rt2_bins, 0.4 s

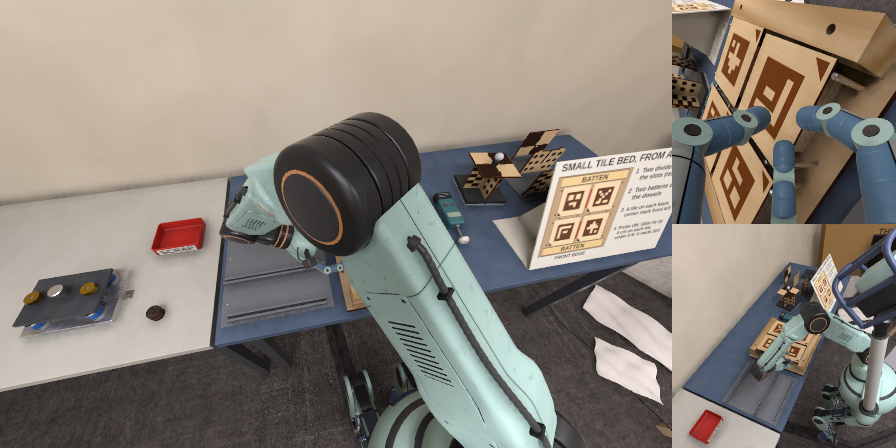R 347 111 100, -16 -84 -51, 10 51 -86, 24, tips 0 -20 146, 17 9 146, -17 10 147. Base. Head -12 53. Camera 49 195 626, 60 -12 -79, -20 -98 0

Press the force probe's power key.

0 145 107 153 134 98 112 75 128 105 128 148 140 128 108 140 128 128 128 128 128 128
